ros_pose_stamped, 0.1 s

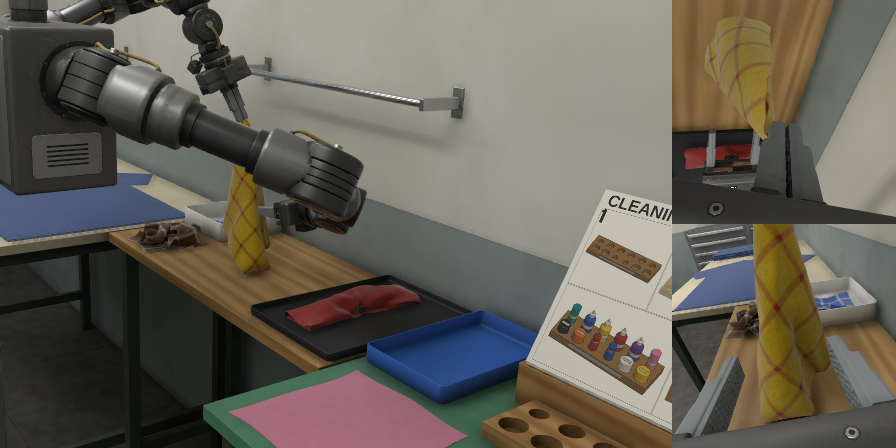R 519 -113 167, 2 98 -20, 100 -1 8, 70. L 522 50 342, 35 -21 -91, 93 0 36, 1. Base. Camera -415 -1451 598, 61 74 -27, 78 -62 5
right_pose: {position: {x: 0.5187, y: -0.1130, z: 0.1668}, orientation: {x: -0.531, y: -0.565, z: -0.470, w: 0.421}}
right_gripper: {position: 0.0697}
left_pose: {position: {x: 0.5215, y: 0.0502, z: 0.3419}, orientation: {x: 0.706, y: 0.676, z: 0.056, w: 0.204}}
left_gripper: {position: 0.0013}
base: {forward: 0.0000, left: 0.0000, turn_left: 0.000}

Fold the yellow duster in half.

right_pose: {position: {x: 0.5191, y: -0.1131, z: 0.1668}, orientation: {x: -0.531, y: -0.565, z: -0.470, w: 0.421}}
left_pose: {position: {x: 0.5216, y: 0.0499, z: 0.3419}, orientation: {x: 0.706, y: 0.676, z: 0.056, w: 0.204}}
left_gripper: {position: 0.0000}
